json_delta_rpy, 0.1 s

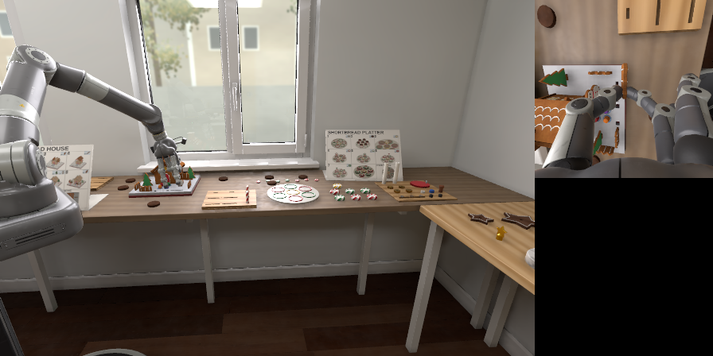R 629 255 129, 29 -6 -96, -72 -67 -18, 2, tips 0 -13 176, 30 102 174, 0 12 178, -30 98 175. Base. Camera 15 -875 505, 70 64 -32, 67 -74 -1

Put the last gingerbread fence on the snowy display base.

{"arm": {"position": {"x": -3.7, "y": 13.2, "z": -12.6}, "rotation": {"roll": 0.6, "pitch": -0.4, "yaw": 0.0}, "grip": 0.00}}
